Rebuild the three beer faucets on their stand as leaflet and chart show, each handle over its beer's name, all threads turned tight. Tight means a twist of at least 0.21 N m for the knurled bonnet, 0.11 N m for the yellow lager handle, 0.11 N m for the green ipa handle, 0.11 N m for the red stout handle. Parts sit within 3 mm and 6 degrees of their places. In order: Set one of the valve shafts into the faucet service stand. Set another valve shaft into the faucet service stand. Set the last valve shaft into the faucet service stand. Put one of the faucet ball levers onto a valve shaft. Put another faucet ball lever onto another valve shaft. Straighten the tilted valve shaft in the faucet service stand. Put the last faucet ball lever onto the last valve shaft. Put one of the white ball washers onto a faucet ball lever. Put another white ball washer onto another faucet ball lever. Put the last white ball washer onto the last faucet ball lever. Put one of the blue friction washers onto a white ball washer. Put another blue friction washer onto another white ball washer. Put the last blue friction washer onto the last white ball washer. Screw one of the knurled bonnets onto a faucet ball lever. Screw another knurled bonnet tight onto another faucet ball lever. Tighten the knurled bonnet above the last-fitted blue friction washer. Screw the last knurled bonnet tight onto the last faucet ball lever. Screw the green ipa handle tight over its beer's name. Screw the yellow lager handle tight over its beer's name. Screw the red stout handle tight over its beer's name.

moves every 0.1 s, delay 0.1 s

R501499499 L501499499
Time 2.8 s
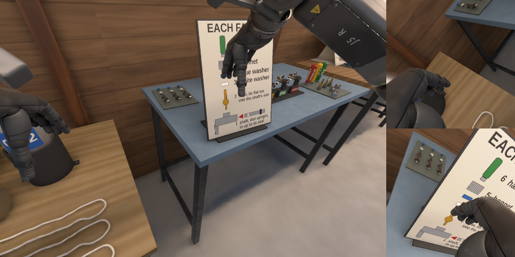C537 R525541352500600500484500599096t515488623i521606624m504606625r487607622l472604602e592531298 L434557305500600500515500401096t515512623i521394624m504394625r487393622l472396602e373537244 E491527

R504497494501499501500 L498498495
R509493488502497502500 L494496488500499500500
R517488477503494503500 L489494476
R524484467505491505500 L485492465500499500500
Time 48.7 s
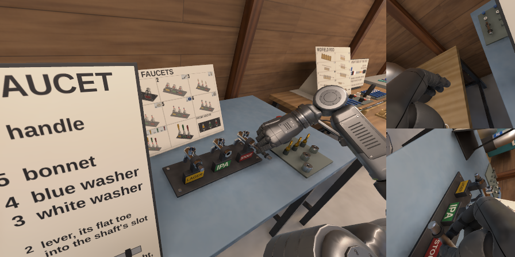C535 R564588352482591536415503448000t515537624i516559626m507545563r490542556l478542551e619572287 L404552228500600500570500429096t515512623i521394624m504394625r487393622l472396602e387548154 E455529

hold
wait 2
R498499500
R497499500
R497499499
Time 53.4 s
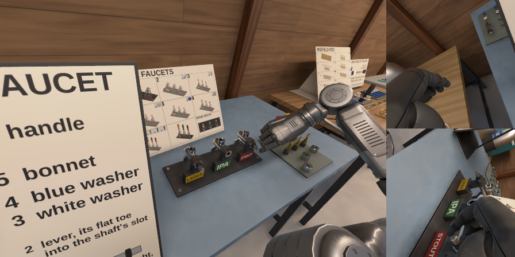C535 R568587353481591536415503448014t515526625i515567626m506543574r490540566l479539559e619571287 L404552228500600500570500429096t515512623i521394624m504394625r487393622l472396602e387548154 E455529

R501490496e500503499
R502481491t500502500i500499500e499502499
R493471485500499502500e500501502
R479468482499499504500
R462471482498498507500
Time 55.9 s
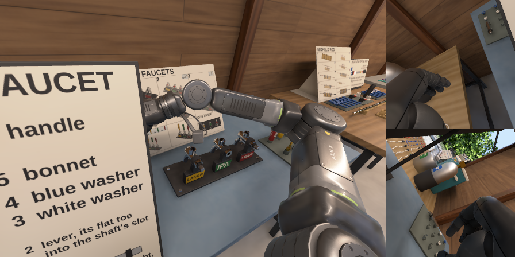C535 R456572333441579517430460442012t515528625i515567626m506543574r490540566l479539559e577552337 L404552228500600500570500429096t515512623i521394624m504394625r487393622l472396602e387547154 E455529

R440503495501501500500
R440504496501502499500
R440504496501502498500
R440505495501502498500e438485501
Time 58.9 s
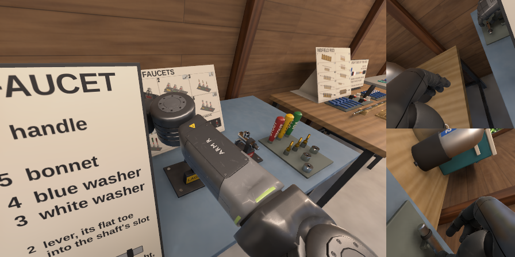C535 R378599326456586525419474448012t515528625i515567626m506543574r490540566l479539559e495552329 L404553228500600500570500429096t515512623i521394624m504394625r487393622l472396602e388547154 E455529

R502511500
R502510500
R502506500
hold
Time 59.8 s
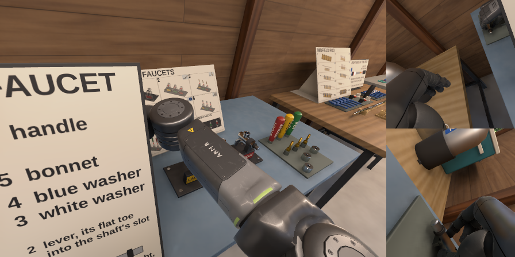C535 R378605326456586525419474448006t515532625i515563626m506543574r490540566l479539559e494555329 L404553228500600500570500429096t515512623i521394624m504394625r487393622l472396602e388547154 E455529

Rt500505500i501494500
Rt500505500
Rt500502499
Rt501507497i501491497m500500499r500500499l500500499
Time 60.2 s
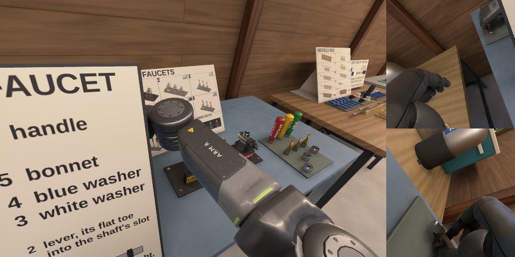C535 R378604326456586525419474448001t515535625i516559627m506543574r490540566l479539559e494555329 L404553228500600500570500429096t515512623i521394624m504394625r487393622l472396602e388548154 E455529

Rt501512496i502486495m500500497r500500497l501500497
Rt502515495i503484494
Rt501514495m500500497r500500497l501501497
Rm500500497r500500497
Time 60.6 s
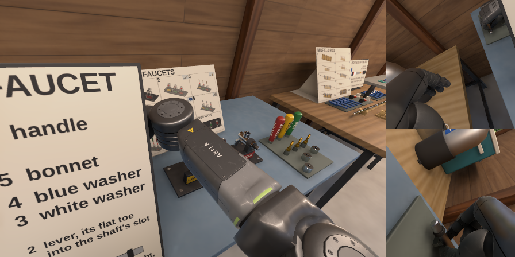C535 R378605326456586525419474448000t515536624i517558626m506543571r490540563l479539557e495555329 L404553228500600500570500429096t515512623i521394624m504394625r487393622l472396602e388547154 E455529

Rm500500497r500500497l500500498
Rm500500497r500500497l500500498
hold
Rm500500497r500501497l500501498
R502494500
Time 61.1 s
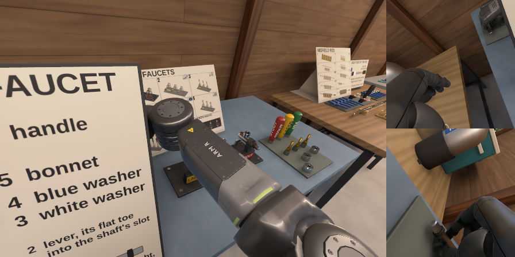C535 R378605326456586525419474448000t515537624i517558626m506544567r490540559l479540554e495555329 L404553228500600500570500429096t515512623i521394624m504394625r487393622l472396602e388547154 E455529

R502486500m500500497l500501498
R510480500e508484504
R525479499500499500500t502513496i501485494m500501498r500501499l500501499e522478512
R542483499499497499500e536478519
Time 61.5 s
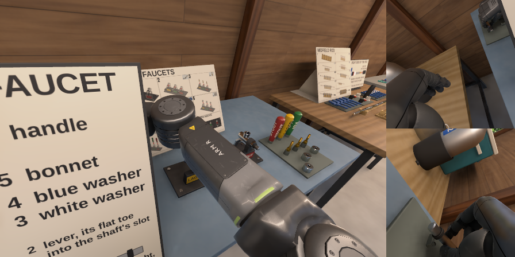C535 R379601326456586525419474448000t514537624i517558626m507544564r490541557l478541552e496552330 L404553228500600500570500429096t515512623i521394624m504394625r487393622l472396602e388547154 E455529

R553488500498496499500e546484522
R558491500498496498500t503514495m500501500r499502499e551489521
R560493500498495498500e552495519
R559493499497495497500e552497515
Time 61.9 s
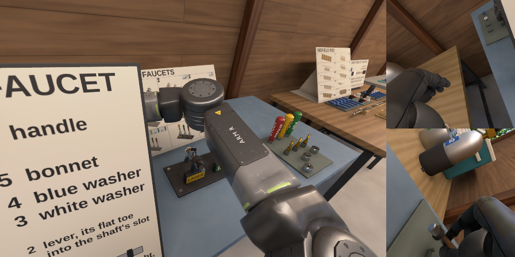C535 R397596326456587522421474445000t515535624i516557625m507545563r490542556l478542551e513544338 L404553228500600500570500429096t515512623i521394624m504394625r487393622l472396602e388547154 E455529

R558492500497495497500
R558490500498495497500
R559489501498495498500
R559487501497496498500
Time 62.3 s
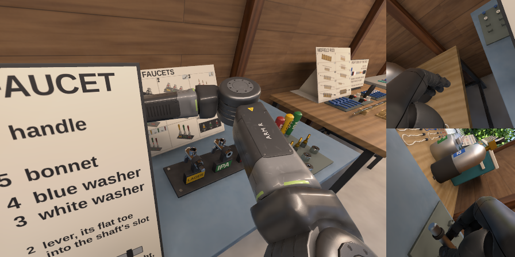C535 R420593326457589517424475440001t515535624i516557625m507545563r490543556l478542551e534544343 L404553228500600500570500429096t515512623i521394624m504394625r487393622l472396602e388548154 E455529

R559486501497496498500e555506498
R558485501498496498500e554505494
R557483500498496498500e552507491
R557483500498496498500e551509488
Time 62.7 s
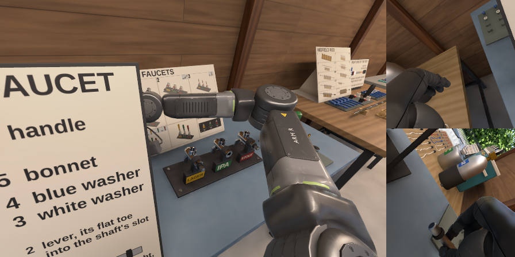C535 R443588326458590512427474437001t515535624i516557625m507545563r490543556l478542551e556546343 L404553228500600500570500429096t515512623i521394624m504394625r487393622l472396602e388548154 E455529

R557482501498497498500e551509484
R557482501498498499500t503515495i502487495e551509481
R558481500498498500500
R558484499
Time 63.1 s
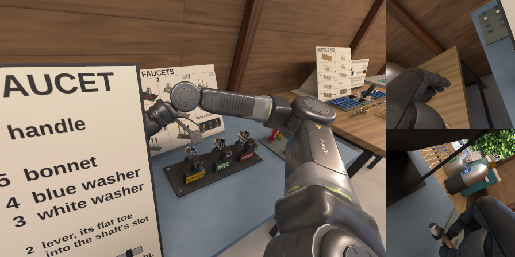C535 R465581326459591509428474435001t515535624i516557625m507545563r490543556l478542551e577550337 L404552228500600500570500429096t515512623i521394624m504394625r487393622l472396602e388548154 E455529

R558484499499500501500
R557486499
R558488498499501502500
R559492498499502502500
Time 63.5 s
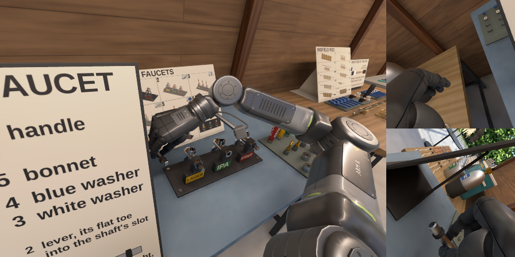C535 R487575326458590507429472435001t515535624i516557625m507545563r490543556l478542551e596557325 L404552228500600500570500429096t515512623i521394624m504394625r487393622l472396602e387548154 E455529

R559497498500503502500
R559501498500503502500e531530452
R559505499500503503500
R558510500500504504500
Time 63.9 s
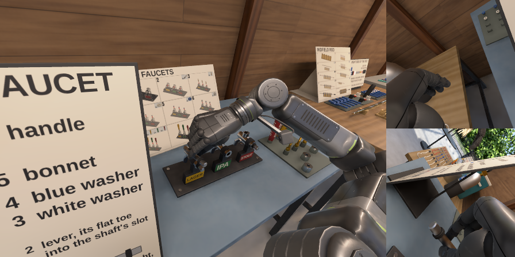C535 R510574326454589509428469438001t516535624i516557625m507545563r490543556l478542551e611567307 L404552228500600500570500429096t515512623i521394624m504394625r487393622l472396602e387548154 E455529

R557515501500504504500
R554520504500504503500
R551525510500504503500e506521460
R539525517500503502500e502516476
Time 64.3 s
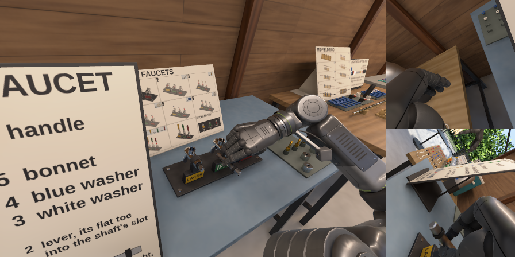C535 R532579326449585512427465442001t516535624i516557625m507545563r490543556l478542551e618578286 L404552228500600500570500429096t515512623i521394624m504394625r487393622l472396602e387548154 E455529

R521519524500502501500
R507512523500501500500
R500505514
hold
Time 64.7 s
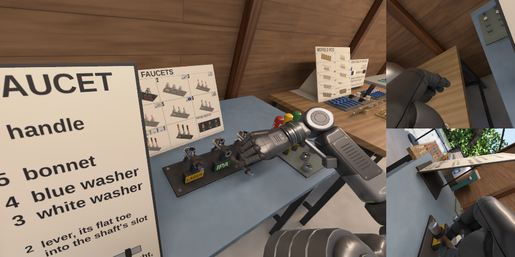C535 R543587334447584513426462444001t516535624i516557625m507545563r490543556l478542551e618582282 L403552228500600500570500429096t515512623i521394624m504394625r487393622l472396602e387548154 E455529

hold
hold
hold
R499499501
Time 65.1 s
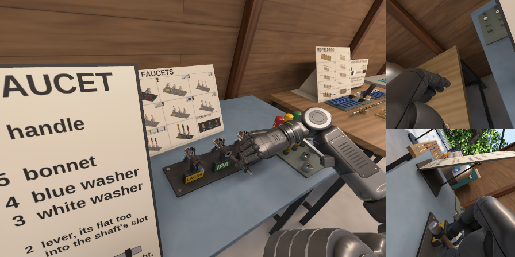C535 R543588335448584514426463444001t516535624i516557625m507545563r490543556l478542551e618582282 L404552228500600500570500429096t515512623i521394624m504394625r487393622l472396602e387548154 E455529

R499499501502500498500
R498499500504501494500
R496499499507502490500
R495499498509503487500
R495499498509503486500
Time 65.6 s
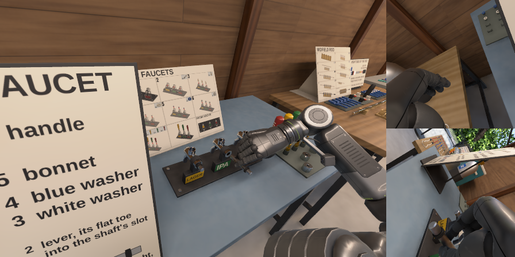C535 R543588335454587519423471444001t516535624i516557625m507545563r490543556l478542551e618580283 L404552228500600500570500429096t515512623i521394624m504394625r487393622l472396602e387548154 E455529

R496499498508503487500
R496499499506502491500
hold
hold
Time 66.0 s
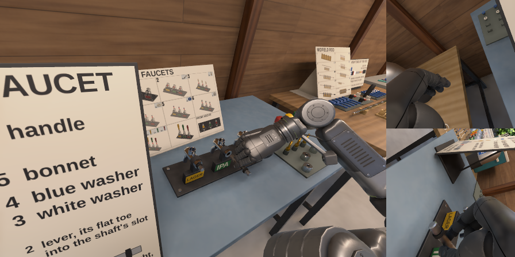C535 R542588335470590530417491445001t516535624i516557625m507545563r490543556l478542551e619577284 L404552228500600500570500429096t515512623i521394624m504394625r487393622l472396602e387548154 E455529

hold
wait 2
R498500500
R497500500
hold
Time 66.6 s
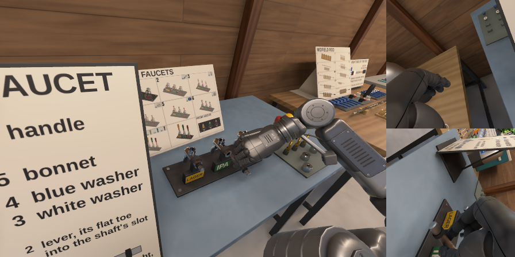C535 R542588335470590531417492445001t516535624i516557625m507545563r490543556l478542551e619577284 L404552228500600500570500429096t515512623i521394624m504394625r487393622l472396602e387548154 E455529

hold
hold
R500499500499500501500
R500499501497500503500
R499499503497499504500
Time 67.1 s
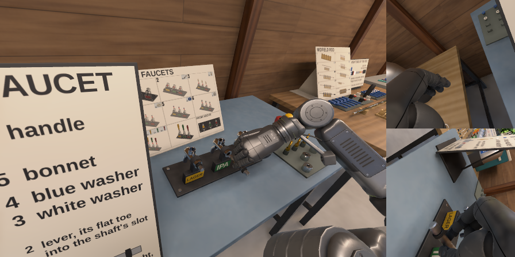C535 R541588335470590530417491445001t516535624i516557625m507545563r490543556l478542551e619577284 L404552228500600500570500429096t515512623i521394624m504394625r487393622l472396602e387548154 E455529

R498499505497499504500
R496499506
R495499507
R495499507
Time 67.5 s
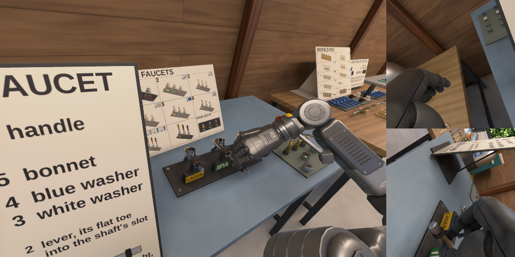C535 R541588336465590527418485444001t516535624i516557625m507545563r490543556l478542551e619577285 L404552228500600500570500429096t515512623i521394624m504394625r487393622l472396602e387548154 E455529

R495499507
hold
R498499502
hold
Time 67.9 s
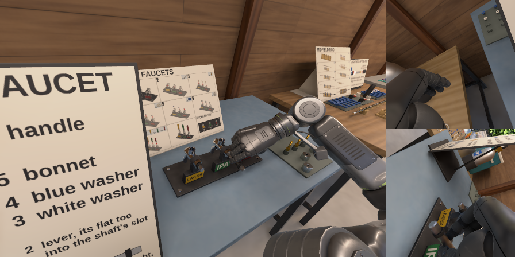C535 R539588338465590527418485444001t516535624i516557625m507545563r490543556l478542551e618576288 L404552228500600500570500429096t515512623i521394624m504394625r487393622l472396602e387548154 E455529

hold
R497499504
R495499507e498501507
R494499509
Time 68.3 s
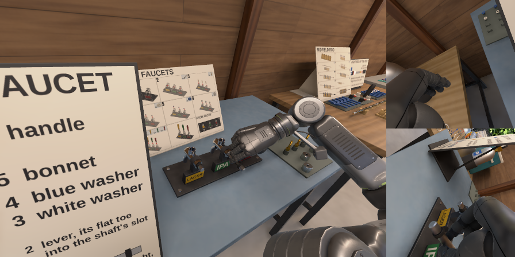C535 R539588339465590527418485444001t516535624i516557625m507545563r490543556l478542551e618575288 L404552228500600500570500429096t515512623i521394624m504394625r487393622l472396602e387548154 E455529

R494500508t501512496i501491497
R496499506t500504499i500497499
Rt500499500i500501500
Rt500499500i500501500
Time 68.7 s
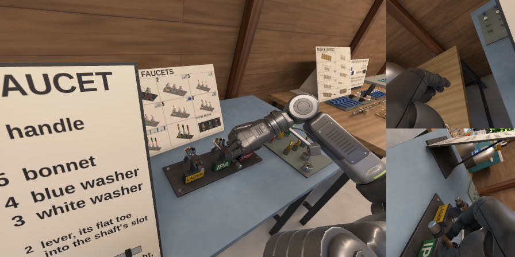C535 R537588342465590527418485444001t516535624i516557625m507545563r490543556l478542551e617575291 L404552228500600500570500429096t515512623i521394624m504394625r487393622l472396602e387548154 E455529

Rt500498500i500501500
Rt500498500i500502500
Rt500495500i499506500m500499502r500499501l500499501
Rt500493500i499508500m500501504r500499502l500500503
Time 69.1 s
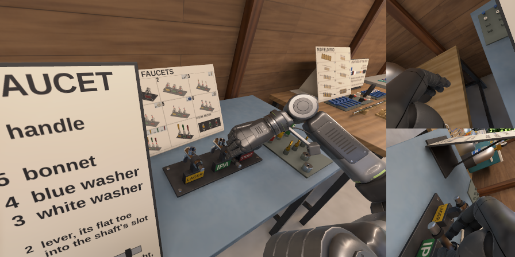C535 R537588342465590527418485444005t516532625i516559626m507545563r490543556l478542551e617575291 L404552228500600500570500429096t515512623i521394624m504394625r487393622l472396602e387548154 E455529

Rt499495500m500500505r500498506l500499504
Rm500497505r500499504
Rm500498505l501498505
Rm499501503r500498503l501498503
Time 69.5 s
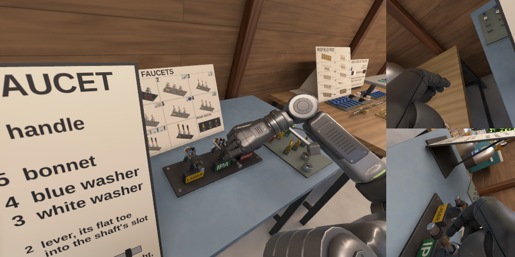C535 R537588342465590527418485444014t515526625i515567626m507544568r490541561l478541555e617575291 L404552228500600500570500429096t515512623i521394624m504394625r487393622l472396602e387548154 E455529

R500500498m499501503r500498503l501499503
R505500490m500500502r500499503
R511499480m500499503
R515499473m500500502
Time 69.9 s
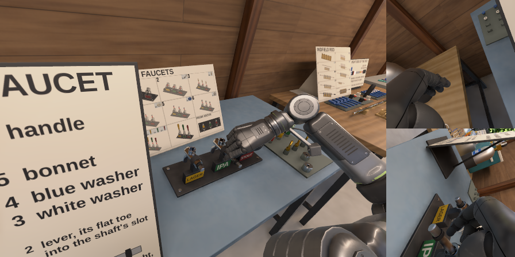C535 R538588341465590527418485444015t515526625i515568626m506544572r490539564l478539559e618575290 L404552228500600500570500429096t515512623i521394624m504394625r487393622l472396602e387548154 E455529

R515499472r500501501e505512471
R515499479e503511476
R516499489r500501501e501508484
R515499500
